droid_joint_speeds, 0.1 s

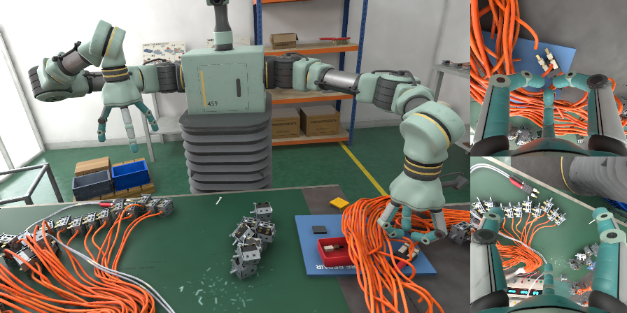R joints 98 46 -70 119 -127 142 112, 400 -212 233, 0 0 -100, 0 100 0, 142, tips 0 -82 147, 71 41 147, -71 41 147. L joints 85 50 -82 65 -132 113 22, 576 438 67, -1 1 -100, 72 69 0, 16, tips 0 16 132, 14 -8 132, -14 -8 132. Torso joints 251. Base. Camera 1094 165 510, -89 -13 -44, -11 99 -7

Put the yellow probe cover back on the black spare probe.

[0.00, 0.00, 0.00, 0.00, 0.00, 0.00, 0.00, 0.00, 0.000, 0.000, 0.000, 0.000, 0.000, 0.000, 0.000, 0.000, 0.000, -0.04, 0.00, 0.02, 0.02, 0.01, -0.03, 0.11, 0.89, 0.000, 0.000, 0.000, 0.000, 0.000, 0.000, 0.000, 0.000, 0.000, 0.000, 0.000, 0.000, 0.00]
